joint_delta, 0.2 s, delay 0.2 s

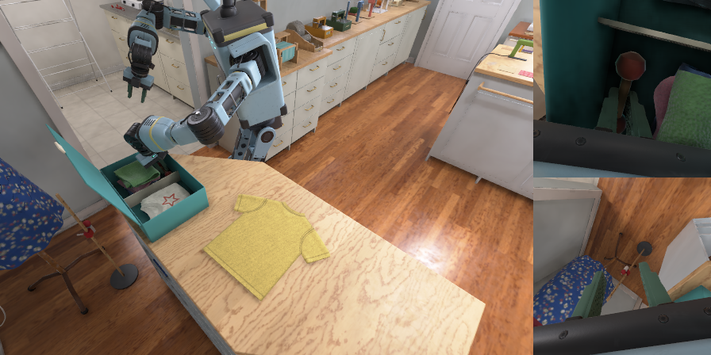R joints 119 5 -107 91 83 -81 17, 491 11 236, 39 -15 -91, -85 31 -42, 45. L joints 83 51 -92 88 90 -80 -28, 442 307 36, -20 -9 -97, 88 42 -22, 12. Torso joints 503. Base. Camera 291 1251 818, -23 -67 -70, -95 32 0

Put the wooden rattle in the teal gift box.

L496494502485510496489497 B500500500
